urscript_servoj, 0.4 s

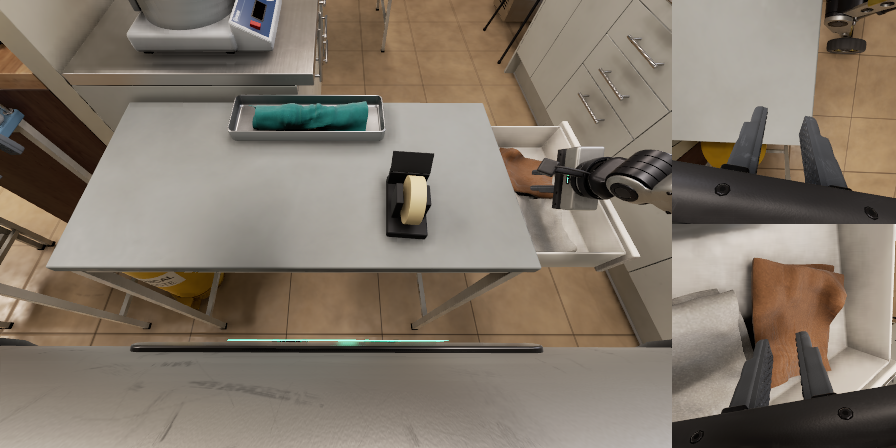R joints 44 75 -79 92 49 -26 -49, 475 -441 758, 59 0 -81, 81 0 59, 22. L joints 110 94 -98 114 107 -96 -78, 321 394 1001, 0 -24 -97, -98 17 -4, 30. Torso joints 397. Base. Head 0 62. Camera 104 0 1251, 47 0 -88, 0 -100 0
servoj([0.7744, 1.3079, -1.3739, 1.6080, 0.8472, -0.4593, -0.8489]) # right
rq_move(203) # right
servoj([1.9131, 1.6478, -1.7113, 1.9848, 1.8591, -1.6773, -1.3685]) # left
rq_move(185) # left
set_torso([0.397])
set_base([0.000, 0.000, 0.0000])
set_head([0.0024, 1.0826])

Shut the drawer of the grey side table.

servoj([0.8444, 1.4000, -1.3618, 1.7049, 1.0289, -0.5638, -0.9902]) # right
set_head([0.0048, 1.0808])
